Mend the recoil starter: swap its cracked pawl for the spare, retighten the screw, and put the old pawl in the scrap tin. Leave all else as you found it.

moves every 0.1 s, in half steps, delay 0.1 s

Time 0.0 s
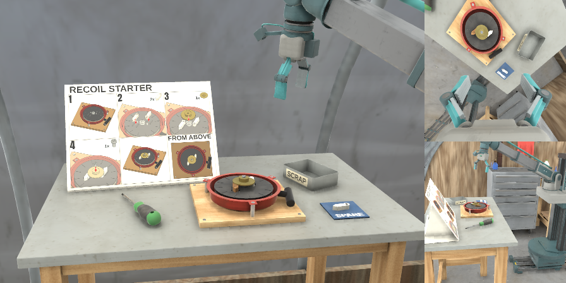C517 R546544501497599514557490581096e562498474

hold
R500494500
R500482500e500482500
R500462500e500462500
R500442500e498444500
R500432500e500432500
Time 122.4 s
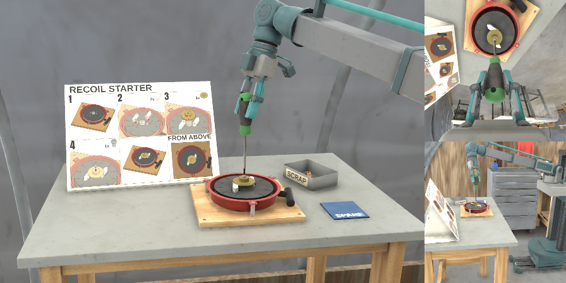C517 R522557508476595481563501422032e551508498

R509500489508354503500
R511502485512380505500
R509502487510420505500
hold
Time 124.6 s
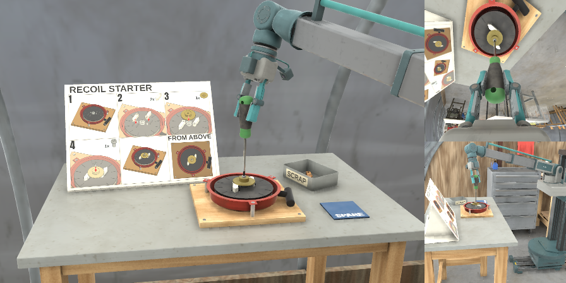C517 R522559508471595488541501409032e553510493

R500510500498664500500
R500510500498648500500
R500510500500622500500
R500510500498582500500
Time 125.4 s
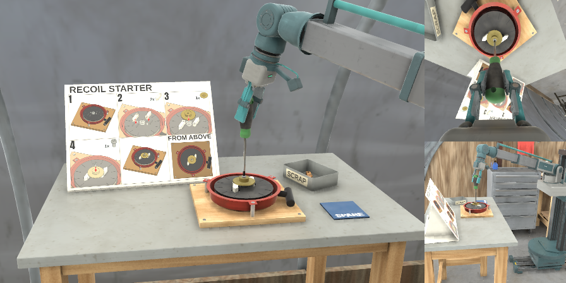C517 R522559508475595520439500421032e551510478

hold
R500510500498510500500
R500510500498516500500
R500510500498520500500
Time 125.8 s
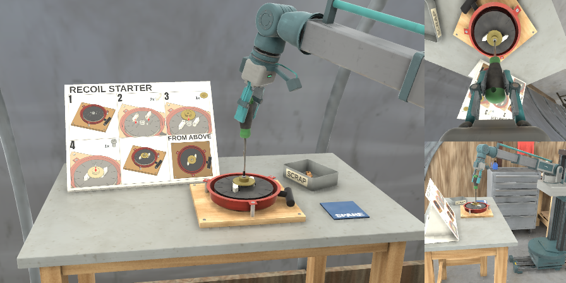C517 R522559508475595520438501421032e551510478

R500510500498522498500
hold
hold
hold
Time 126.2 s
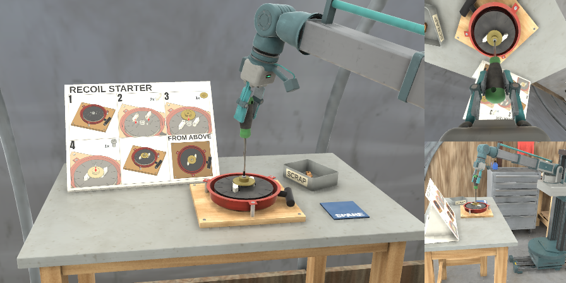C517 R522559508477595522431501427032e550510477

hold
hold
R500504500498486500500
R500498500498468500500
R500488500498466500500
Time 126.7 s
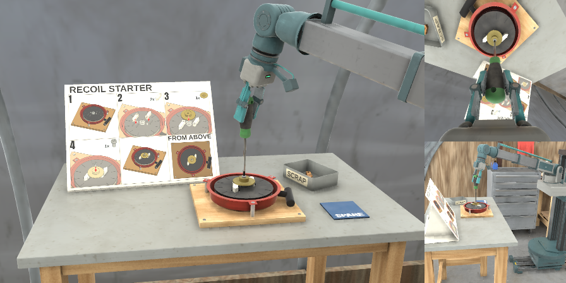C517 R522559508477595522433500426032e551510477

R500478500500476500500
R502458494504488502500
R501444490508494503500
R481438480516490499500
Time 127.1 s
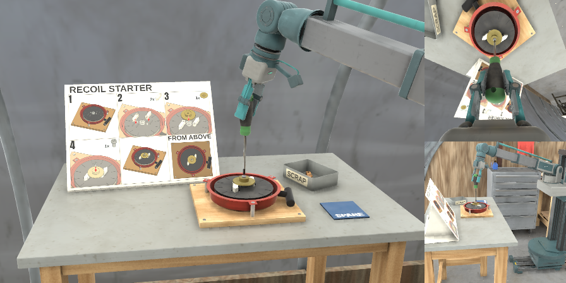C517 R522556508474595519442500418032e552508478

R456442472523480494500
R429462462530466480500
R409482455534456471500
R398502450539448463500
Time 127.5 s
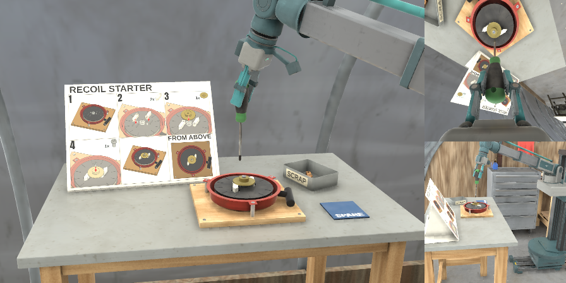C517 R517548505474593526450510414032e547501472

R390516447541444459500
R390524445542442457500
R394530443542442455500
R400536444542442455500
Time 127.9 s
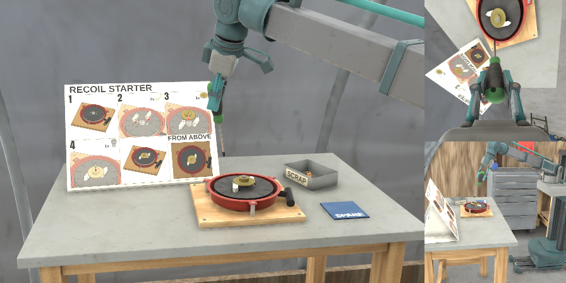C517 R502549497484591539480536409032e528504458

R406540444542442457500
R414544447542442457500
R422546448542442457500
R430550452542442457500
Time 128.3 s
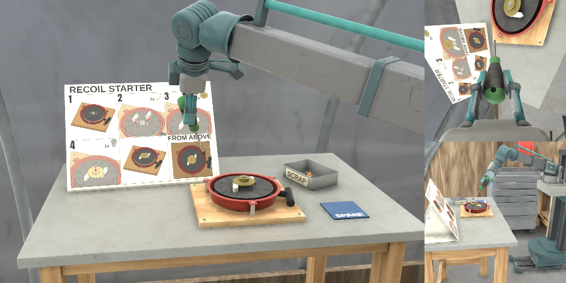C517 R485555488490582556522557421032e509515440

R437552455542442457500
R445554462542442455500
R453554466542442455500
R458556473542442455500
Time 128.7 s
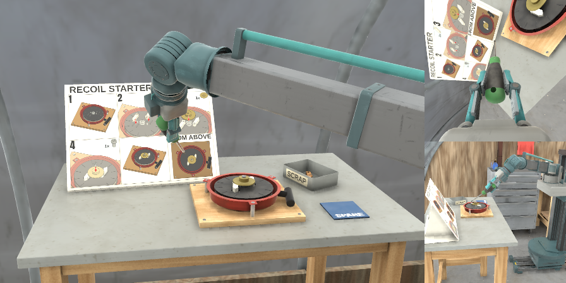C517 R477562482489572568553562443032e504525430

R464554477542440457500
R469554484542440457500
R475552492542442457500
R478550498542442457500
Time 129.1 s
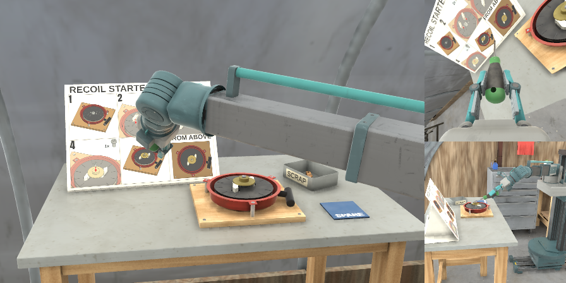C517 R471571478481559579580556477032e503539421

R482548505542442457500
R489546513542442457500
R498544520540442457500
R508540527542442455500
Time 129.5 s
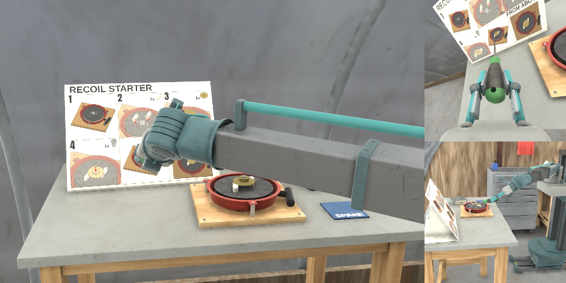C517 R468578479469547583592537514032e507552419

R514542529540444457500
R502550530535452465500
R484566527526464474500
R474594520515478483500
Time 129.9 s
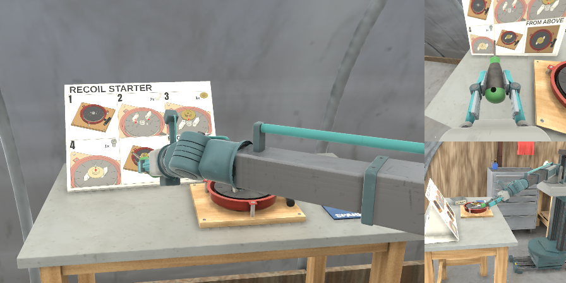C517 R469585483454539580588510546032e516562424

R475614512
R486614505
R494598502
R498574500
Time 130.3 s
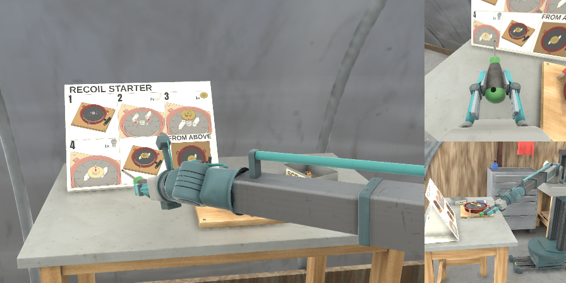C517 R465600485449537578584500554032e515576428

R500558498
R500544498
R500538500500500500520
R500526500
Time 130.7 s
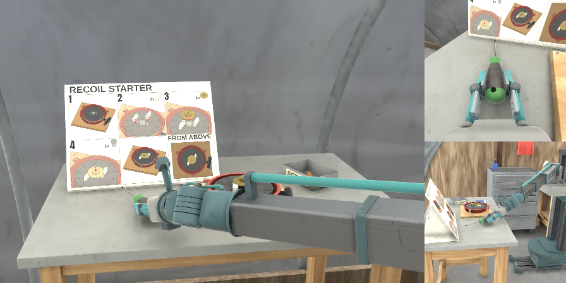C517 R465611485449537578584500555032e514587428

hold
R500506500
hold
hold
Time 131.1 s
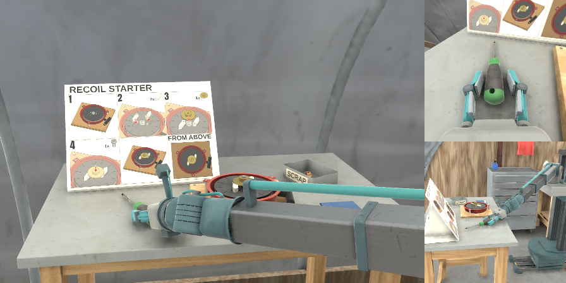C517 R465614485449537578584500555052e514588428

hold
hold
R500482500
R502462498500500500508
R505432492
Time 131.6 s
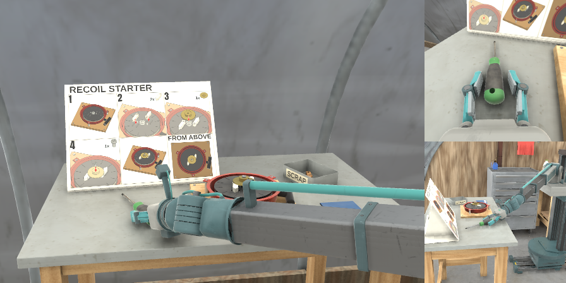C517 R465613485449537578584500555052e514587428

R509410487498500498517
R516402477489500493500
R523404468477500486500
R527410458470500480500
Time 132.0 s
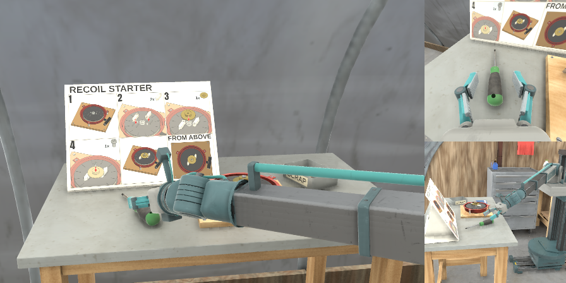C517 R466600483450540577584500554069e516572426

R530416452466498477511
R526428454470498480500
R521444462475498484500
R514466475
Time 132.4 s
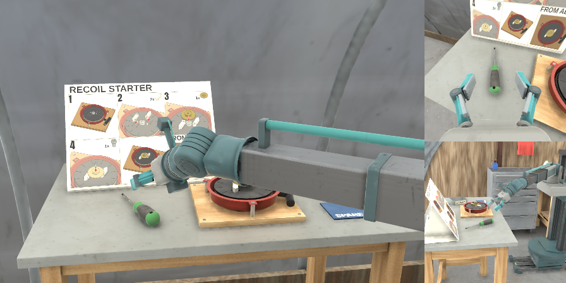C517 R470589478455555570584500555080e517557424

hold
hold
R500498500
hold
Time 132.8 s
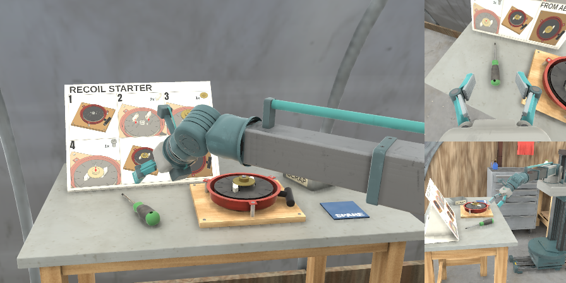C517 R472585474457561566583500555080e518550423

hold
hold
hold
hold
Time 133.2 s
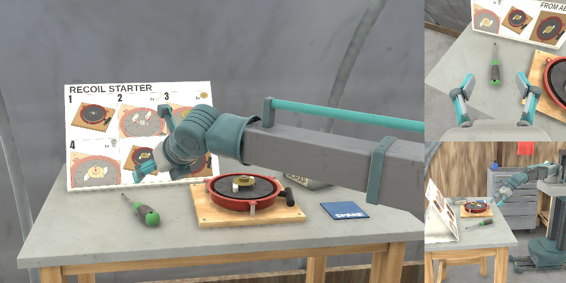C517 R472584474457561566584500555080e518550424

hold
hold
hold
hold
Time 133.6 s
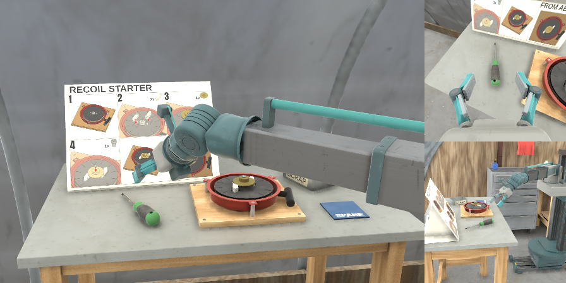C517 R472584474457561566584500555080e518550424

done
